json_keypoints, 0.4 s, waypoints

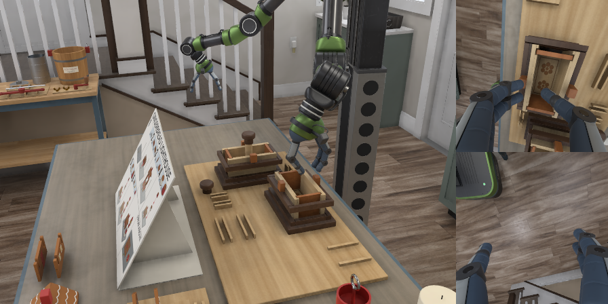R 568 -398 -14, 0 0 -100, 100 0 0, 126, tips 0 -75 146, 12 74 147, -12 74 147. L 261 803 146, -11 -4 -99, 95 28 -11, 27, tips 0 23 146, 12 -21 147, -12 -21 147. Base. Camera 480 1823 699, -1 -90 -44, -100 2 -4
{"right": {"points": [568.7, -397.7, 105.6, 495.3, -398.0, -14.2, 641.4, -398.0, -14.6], "thumb": [0.0, -74.8, 145.6], "index": [11.5, 73.6, 146.7], "middle": [-11.5, 73.6, 146.7]}, "left": {"points": [274.2, 808.1, 264.8, 283.9, 809.9, 142.9, 239.0, 796.7, 148.3], "thumb": [0.0, 22.9, 145.6], "index": [11.5, -21.4, 146.5], "middle": [-11.5, -21.3, 146.5]}, "base": [0.0, 0.0, 0.000]}

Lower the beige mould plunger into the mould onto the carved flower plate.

{"right": {"points": [568.9, -397.5, 105.3, 495.6, -397.7, -14.6, 641.7, -397.7, -14.8]}, "left": {"points": [278.7, 799.9, 272.4, 291.7, 801.9, 150.1, 240.5, 786.7, 156.2], "thumb": [0.0, 25.9, 145.6], "index": [11.5, -25.4, 146.6], "middle": [-11.5, -25.3, 146.5]}, "base": [-0.1, 0.4, 0.000]}
